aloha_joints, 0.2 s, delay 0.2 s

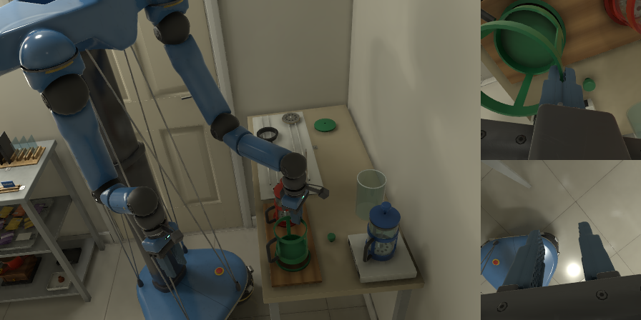R joints 15 -9 132 0 -106 160, 401 -301 216, 28 -8 -96, 7 -99 10, 39. L joints -17 29 70 0 -98 -161, 588 61 144, 1 0 -100, -3 100 0, 4. Torso joints 845. Base. Camera 1020 -719 1136, -48 61 -63, 83 54 -12
[-0.295, 0.506, 1.225, 0.000, -1.718, -2.812, 0.04, 0.256, -0.157, 2.300, -0.005, -1.849, 2.795, 0.42, 0.845, 0.000, 0.000, 0.000]

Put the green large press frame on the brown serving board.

[-0.304, 0.517, 1.187, -0.001, -1.703, -2.846, 0.00, 0.257, -0.156, 2.299, -0.004, -1.849, 2.794, 0.42, 0.845, 0.000, 0.000, 0.000]
